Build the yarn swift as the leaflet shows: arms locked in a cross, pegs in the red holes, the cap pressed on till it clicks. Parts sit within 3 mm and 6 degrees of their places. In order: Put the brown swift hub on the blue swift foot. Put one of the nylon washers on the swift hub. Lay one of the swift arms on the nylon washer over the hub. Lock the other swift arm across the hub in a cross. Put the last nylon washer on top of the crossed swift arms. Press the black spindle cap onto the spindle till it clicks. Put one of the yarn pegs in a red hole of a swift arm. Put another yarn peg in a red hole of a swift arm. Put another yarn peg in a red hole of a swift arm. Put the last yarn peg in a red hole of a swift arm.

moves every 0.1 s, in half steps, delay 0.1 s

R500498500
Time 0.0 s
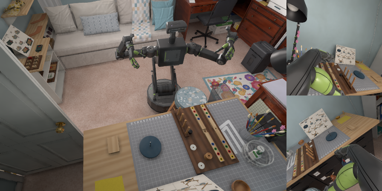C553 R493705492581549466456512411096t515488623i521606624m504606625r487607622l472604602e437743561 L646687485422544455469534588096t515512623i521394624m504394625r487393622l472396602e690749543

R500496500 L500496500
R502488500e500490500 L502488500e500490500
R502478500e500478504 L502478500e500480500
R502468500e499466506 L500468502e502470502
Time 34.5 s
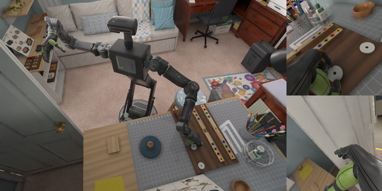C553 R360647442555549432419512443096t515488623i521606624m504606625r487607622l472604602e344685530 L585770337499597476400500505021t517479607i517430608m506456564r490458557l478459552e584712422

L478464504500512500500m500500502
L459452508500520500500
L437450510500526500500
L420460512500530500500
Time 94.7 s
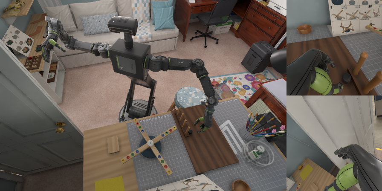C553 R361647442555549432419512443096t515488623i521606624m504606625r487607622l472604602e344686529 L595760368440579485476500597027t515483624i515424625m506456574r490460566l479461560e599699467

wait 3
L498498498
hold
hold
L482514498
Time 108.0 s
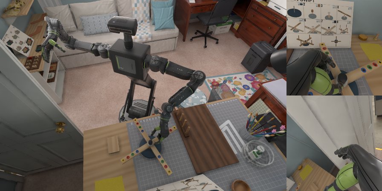C553 R360647442555549432419512443096t515488623i521606624m504606625r487607622l472604602e344686530 L516743342439575473459500591028t515483624i515424625m506457574r490460566l478461559e591691427

L502500502e500500500
Le500500500
L504498500e500500500
Le500500500
Le500500500
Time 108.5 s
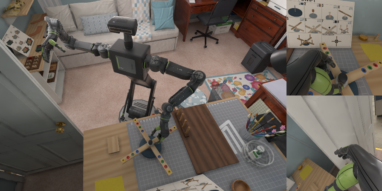C553 R360647442555549432419512443096t515488623i521606624m504606625r487607622l472604602e344686530 L516743343439574472458499591028t515483624i515424625m506457574r490460566l478461559e591691427

L502498502e500500500
Le500500500
L502498502502500500500e498500500
Le498500498
Le498500498
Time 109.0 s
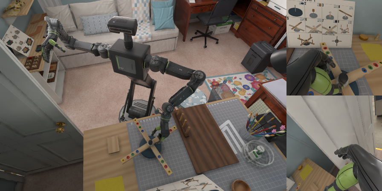C553 R360647442555549432419512443096t515488623i521606624m504606625r487607622l472604602e344686530 L517743343439574473458499591028t515483624i515424625m506457574r490460566l478461559e591691427

Le498500498
Le498500498
Le498500498
Le498502500
Le500502500
Le500500500
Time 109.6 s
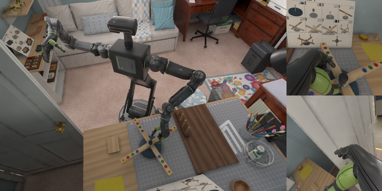C553 R360647442555549432419512443096t515488623i521606624m504606625r487607622l472604602e344686530 L517743343439574473458499591028t515483624i515424625m506457574r490460566l478461559e591691427

hold
hold
L508486483498498500500t500495500i500505500
L519470468
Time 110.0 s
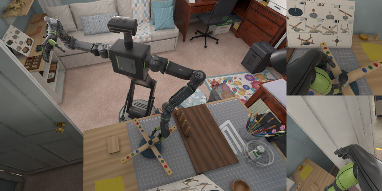C553 R360647442555549432419512443096t515488623i521606624m504606625r487607622l472604602e344686530 L517743343439574473458499591028t515483624i515424625m506457574r490460566l478461559e591691427

L545458472500496502500t500495500
L571454493500496502500t500496500i500504500
L584464529498494502500t500499500i500501500
L584480561498494502500t500496499i500505499m500500499r500500499l501499500
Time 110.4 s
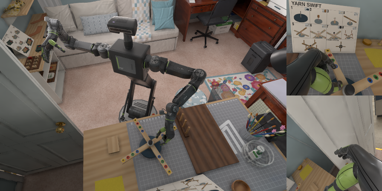C553 R360648442555549432419512443096t515488623i521606624m504606625r487607622l472604602e344686530 L526736338439574471456499590020t515478624i515429625m506457574r490460566l478461559e593689431

L580492581498496502500t500498500i500502500m500499500r501500500
L576496584498496502500t500496499i500504499r500500499
L574500584498496502500t501491498i501508498m500500497r500500497l500500498e511462610
L574500582500496502500t500499500i500501500m499500500r499500500l500500501e501460607
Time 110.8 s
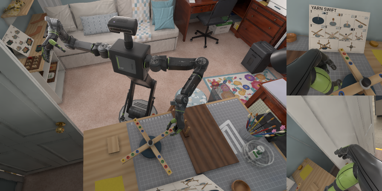C553 R360647442555549432419512443096t515488623i521606624m504606625r487607622l472604602e344686530 L543733353439572467452500588015t515475624i515432625m506456574r490460566l479461559e599680453

L574500582500498502500t500496500i500504500m500500499r500500499l500500499
L574502584500498502500t499505502i499495502m500500502r500500502l500500502
L574502584500498502500
L572504584500496502500
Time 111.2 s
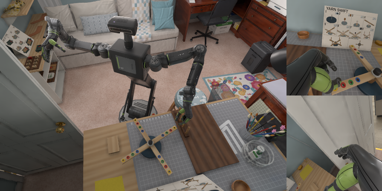C553 R360647442555549432419512443096t515488623i521606624m504606625r487607622l472604602e344686530 L561733373439571464449500586012t515472624i515434625m506456573r490460565l479461559e595665478

L568512583500496502500t500502500
L562524587500496504500
L547540587500496502500
L532556584500496502500
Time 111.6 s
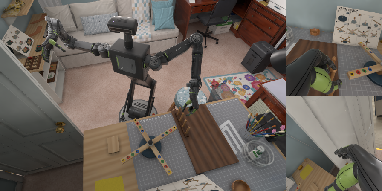C553 R360647442555549432419512443096t515488623i521606624m504606625r487607622l472604602e344686530 L574736389439570461447500585016t515475625i515432626m506456574r490460566l478461560e590656485

L517568574
L503572565500498500500
L495560546500498500500
L493542527500498500500
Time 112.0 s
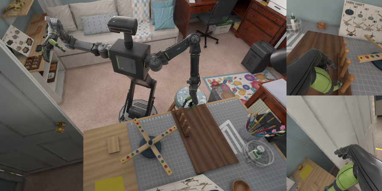C553 R360647443555549432419512443096t515488623i521606624m504606625r487607622l472604602e344686530 L578749406440568459444501583016t515475625i515432626m506456574r490460566l478461560e589664496

L495522512
hold
hold
hold
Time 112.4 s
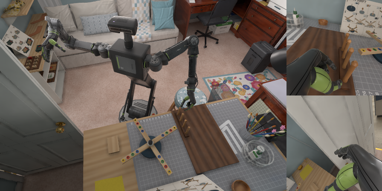C553 R360647442555549432419512443096t515488623i521606624m504606625r487607622l472604602e344686530 L577755410440568458443501582016t515475625i515432626m506456574r490460566l478461560e589669500

hold
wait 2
L498500496
hold
hold
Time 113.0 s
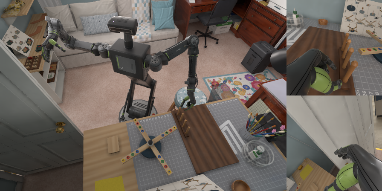C553 R360647443555549432419512443096t515488623i521606624m504606625r487607622l472604602e344686530 L577755409440568458444501583016t515475625i515432626m506456574r490460566l478461560e589669499

hold
L485512488
L472524479
L468526477
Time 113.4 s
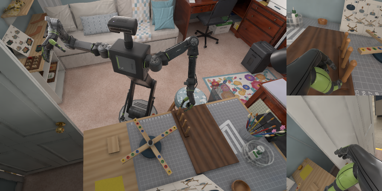C553 R360647443555549432419512443096t515488623i521606624m504606625r487607622l472604602e344686530 L575757408440568459444501583016t515475625i515432626m506456574r490460566l478461560e589671500

L474524479
L478524482
L479522486
L487512491
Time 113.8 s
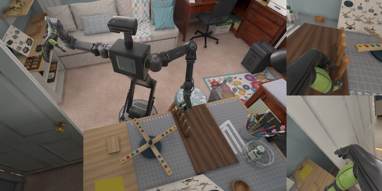C553 R360647442555549432419512443096t515488623i521606624m504606625r487607622l472604602e344686530 L569763404440568459444500583016t515475625i515432626m506456574r490460566l478461560e590687503

hold
hold
Lt500494500i500506500
hold
Lt500494500i500507500
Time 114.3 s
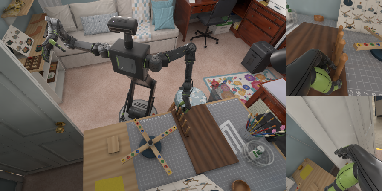C553 R360647442555549432419512443096t515488623i521606624m504606625r487607622l472604602e344686530 L568764403440568459444500583014t515474625i515433626m506456574r490460566l478461560e589688504

Lt500495500i501507500
L500500498t500495500i501507500
Lt500495500i501507500
Lt500496499i500505499
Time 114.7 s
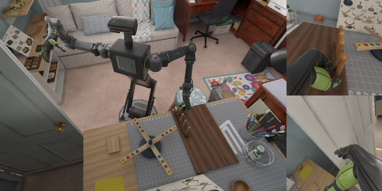C553 R360647443555549432419512443096t515488623i521606624m504606625r487607622l472604602e344686530 L568764403440568459444500583004t515468625i516441627m506456574r490460566l478461560e590688504

Lt501491497i502510496m500500498r500500498l501500498
Lt501486495i502515494m500500497r500500497
Lt502484495i503515494m500500497l501500497
Lt502483494i503516494m500500497r500500497l501500497
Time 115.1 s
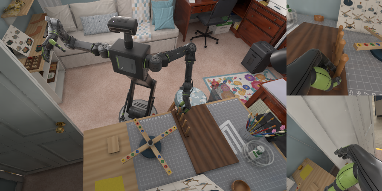C553 R360647442555549432419512443096t515488623i521606624m504606625r487607622l472604602e344686530 L568764403440568459444500583002t515467625i516443626m506456572r490460565l479461558e590688504

Lm500500497r500500497
Lt501484495m500500497r500500497l500500498
Lm500500497r500500497l500500498
hold
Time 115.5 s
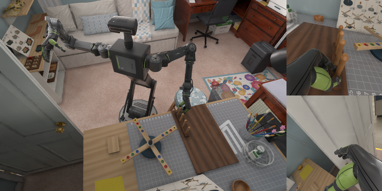C553 R360647443555549432419512443096t515488623i521606624m504606625r487607622l472604602e344686530 L568764403440568459444500583002t515466624i517443626m506456568r490460561l479461555e590688504

L500496498t502484495m500500497r500499497l500499498
L500480498
L498464498m500500497r500499498l500499498
L496456498
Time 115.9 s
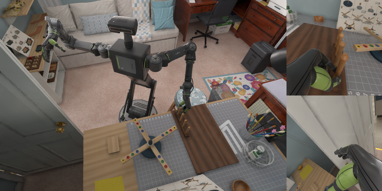C553 R360647442555549432419512443096t515488623i521606624m504606625r487607622l472604602e344686530 L568761403440568459444500583002t515467624i517443626m506456565r490459558l479460553e589687504

L492452497
L486454499m500499499r500499499l500499499e497442490
L482456498e498436480
L480454498500500502500e496428476
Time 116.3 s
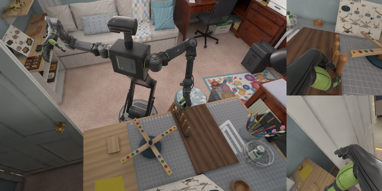C553 R360647443555549432419512443096t515488623i521606624m504606625r487607622l472604602e344686530 L566750403440568459444500583002t515467624i517443626m506455563r490458557l478459551e588673502

L479456492r499499499e495434471
L470456477e499432450
L465454464
L463456450
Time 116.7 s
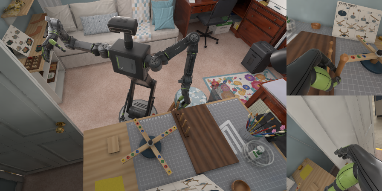C553 R360647443555548432419512443096t515488623i521606624m504606625r487607622l472604602e344686530 L561742401440568459444500583003t515467624i517443626m506455563r490457556l478458551e588662496

L459466425
L457480405
L460494397
L462498396
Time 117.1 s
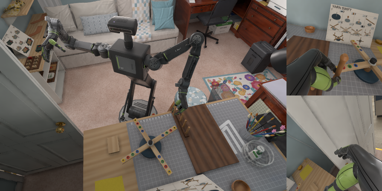C553 R360647442555549432419512443096t515488623i521606624m504606625r487607622l472604602e344686530 L553735384440569460444500583003t515467624i517443626m506455563r490457556l478458551e588648472

L464498396e488498382
L466498398500498500500e474494385
L468498398e459490387
L468498396e449490392
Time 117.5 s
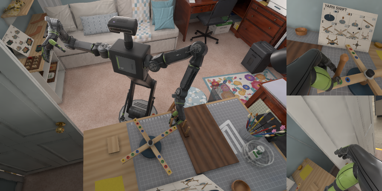C553 R360647442555549432419512443096t515488623i521606624m504606625r487607622l472604602e344686530 L545736362440569460444499583003t515467624i517443626m506455563r490457556l478458551e585646446

L470500396e442494398
L475502395e436498403
L479508395e439510411
L483512396500498500500e446524420
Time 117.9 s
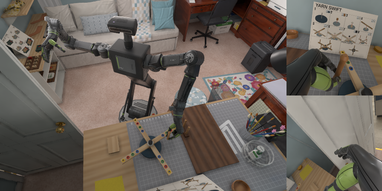C553 R360647442555549432419512443096t515488623i521606624m504606625r487607622l472604602e344686530 L538738337440569460444499583003t515467624i517443626m506455563r490457556l478458551e570647419

L486516396e451534427
L492518397e460544436
L498522403
L501520416
